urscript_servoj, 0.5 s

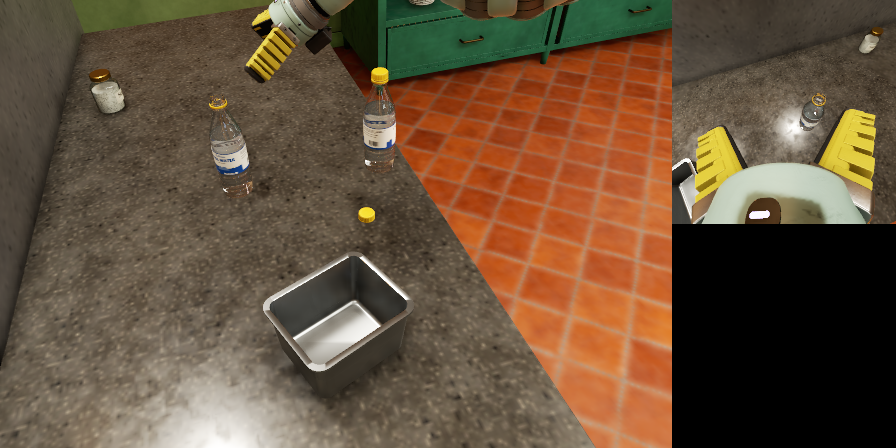R joints -52 0 -29 28 -24 -20 128, 388 422 1098, 24 76 -60, 97 -24 8, 87. Torso joints 847. Camera -350 483 1420, 71 -16 -68, -27 -96 -5
servoj([-0.9001, -0.0066, -0.5023, 0.4814, -0.4106, -0.3433, 2.2418])
rq_move(1)
set_torso([0.847])

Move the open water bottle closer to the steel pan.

servoj([-0.6513, -0.0142, -0.3543, 0.4201, 0.2300, -0.2408, 2.0991])
